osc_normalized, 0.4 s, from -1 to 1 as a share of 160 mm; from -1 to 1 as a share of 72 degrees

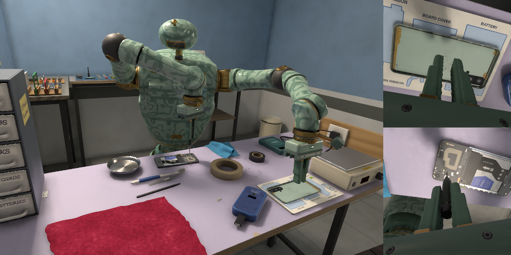R 475 43 95, 1 -1 -100, 70 -72 1, 11. L 707 358 54, 12 2 -99, 40 -92 3, 12. Base. Camera 1282 -34 419, -94 9 -34, 8 100 5

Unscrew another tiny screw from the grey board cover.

[-0.001, -0.007, 0.015, 0.000, 0.000, 0.000, 1.00, 0.000, 0.000, 0.000, 0.000, 0.000, 0.000, 0.78, 0.000, 0.000, 0.000]
